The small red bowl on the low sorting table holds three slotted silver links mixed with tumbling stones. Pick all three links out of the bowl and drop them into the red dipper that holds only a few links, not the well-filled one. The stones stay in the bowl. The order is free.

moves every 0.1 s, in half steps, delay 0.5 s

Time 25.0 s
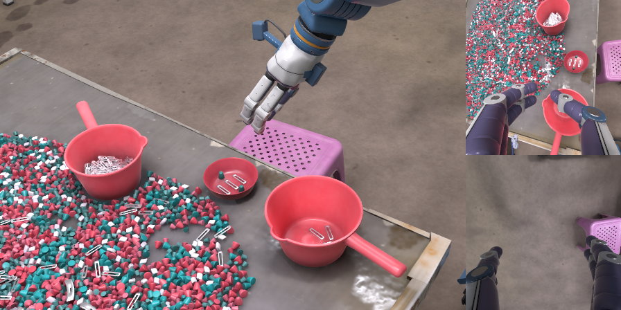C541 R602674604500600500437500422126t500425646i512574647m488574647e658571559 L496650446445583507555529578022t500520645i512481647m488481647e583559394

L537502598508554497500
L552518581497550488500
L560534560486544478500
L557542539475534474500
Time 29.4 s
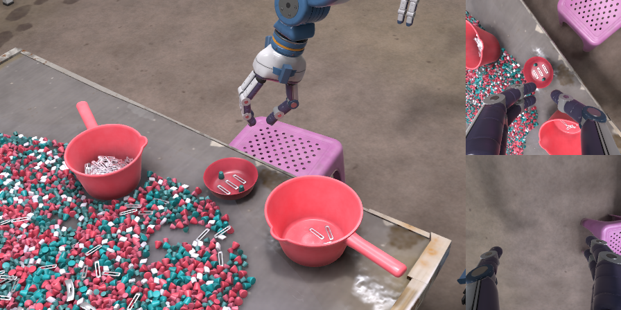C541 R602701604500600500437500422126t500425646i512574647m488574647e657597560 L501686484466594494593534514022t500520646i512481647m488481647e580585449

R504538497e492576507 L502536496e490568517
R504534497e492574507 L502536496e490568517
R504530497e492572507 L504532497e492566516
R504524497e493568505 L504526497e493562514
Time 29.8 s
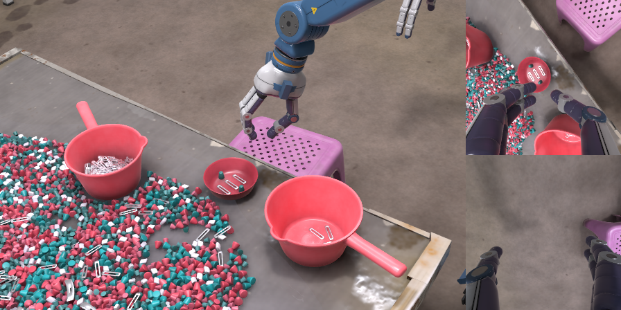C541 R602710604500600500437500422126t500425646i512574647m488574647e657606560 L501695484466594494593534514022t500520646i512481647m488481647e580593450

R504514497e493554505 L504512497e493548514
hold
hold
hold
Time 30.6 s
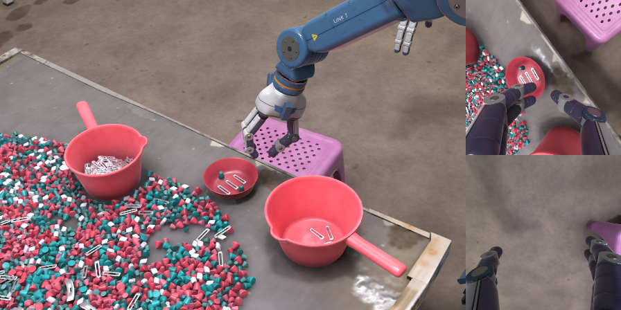C541 R602719604500600500437500422126t500425646i512574647m488574647e658617559 L501704484466594494593534514022t500520646i512481647m488481647e581604449

hold
hold
hold
hold
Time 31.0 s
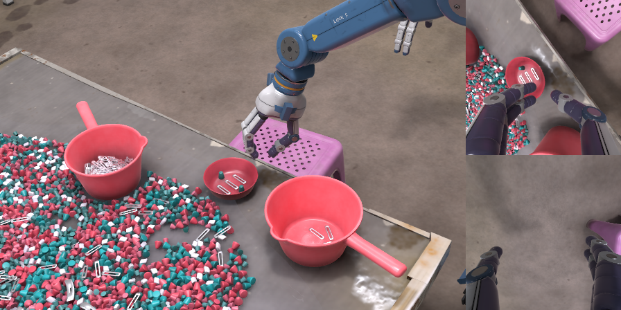C541 R602719604500600500437500422126t500425646i512574647m488574647e658617559 L501704484466594494593534514022t500520646i512481647m488481647e581604449

hold
hold
hold
hold
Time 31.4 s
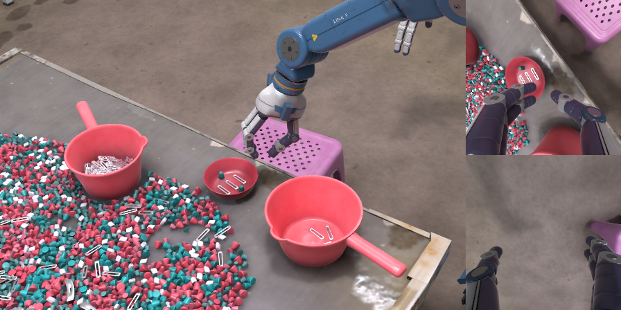C541 R602719604500600500437500422126t500425646i512574647m488574647e658617559 L501704484466594494593534514022t500520646i512481647m488481647e581604449

hold
hold
hold
hold
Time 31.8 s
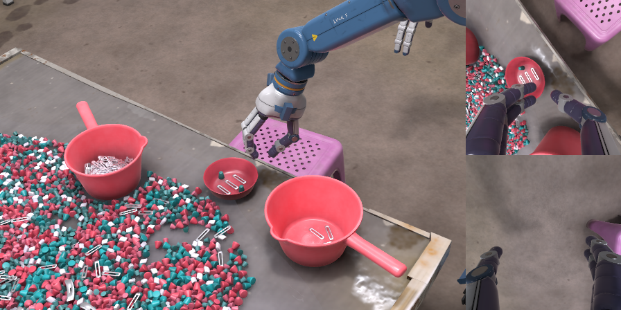C541 R602719604500600500437500422126t500425646i512574647m488574647e658617559 L501704484466594494593534514022t500520646i512481647m488481647e581604449

hold
hold
hold
hold
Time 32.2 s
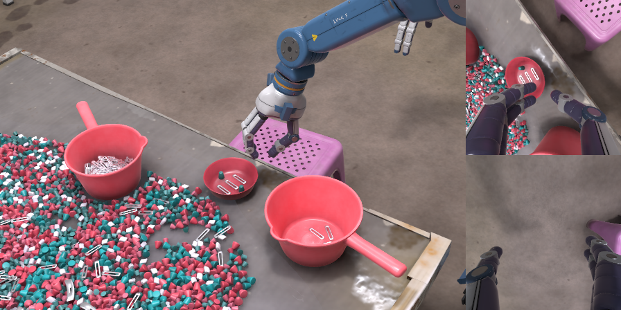C541 R602719604500600500437500422126t500425646i512574647m488574647e658617559 L501704484466594494593534514022t500520646i512481647m488481647e581604449

hold
hold
hold
hold
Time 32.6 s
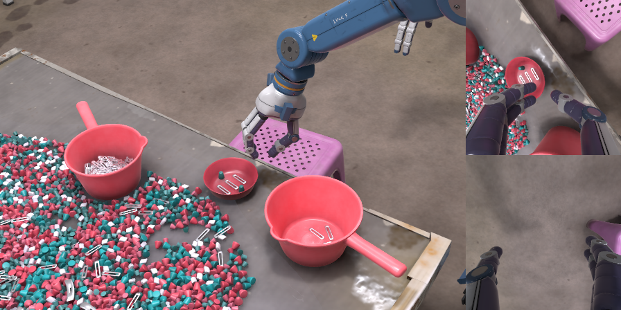C541 R602719604500600500437500422126t500425646i512574647m488574647e658617559 L501704484466594494593534514022t500520646i512481647m488481647e581604449

hold
hold
hold
hold
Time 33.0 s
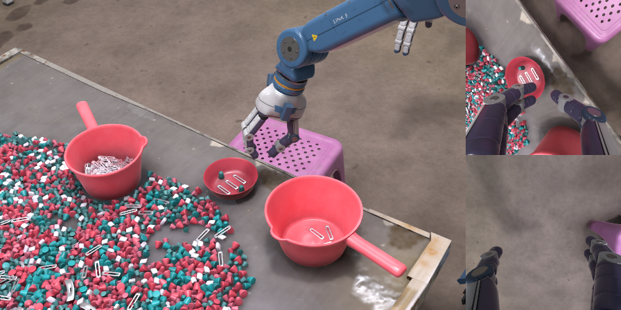C541 R602719604500600500437500422126t500425646i512574647m488574647e658617559 L501704484466594494593534514022t500520646i512481647m488481647e581604449

hold
hold
hold
hold
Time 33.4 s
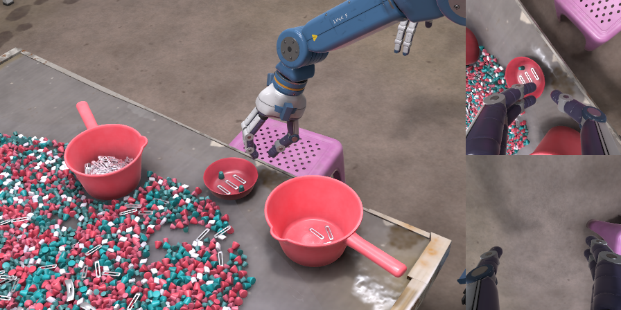C541 R602719604500600500437500422126t500425646i512574647m488574647e658617559 L501704484466594494593534514022t500520646i512481647m488481647e581604449

hold
hold
hold
hold
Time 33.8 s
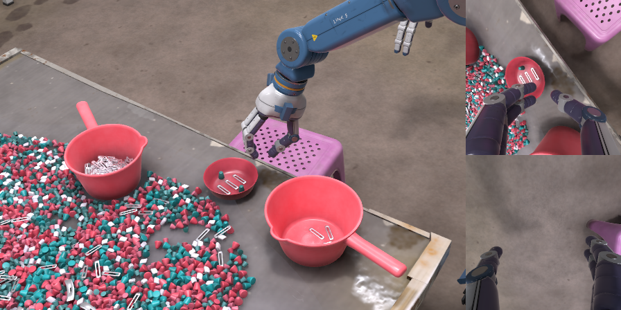C541 R602719604500600500437500422126t500425646i512574647m488574647e658617559 L501704484466594494593534514022t500520646i512481647m488481647e581604449

hold
hold
hold
L494520495502498501500
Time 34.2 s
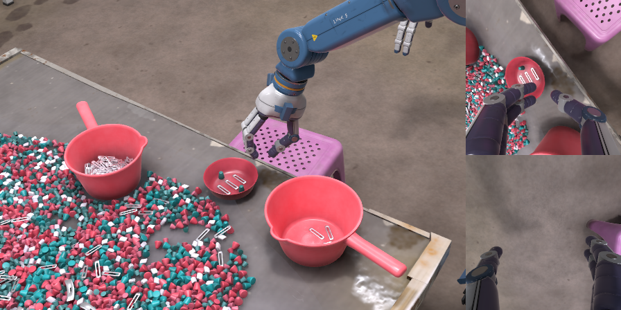C541 R602719604500600500437500422126t500425646i512574647m488574647e658617559 L501704484466594494593534514022t500520646i512481647m488481647e581604449

L486542493
L486550493
L489540495
L492530494
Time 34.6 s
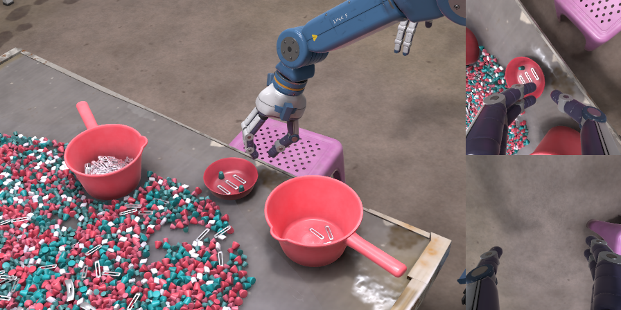C541 R602719604500600500437500422126t500425646i512574647m488574647e658617559 L501704484466594494593534514022t500520646i512481647m488481647e581604449

L494524495
L497514496
L501506498
hold
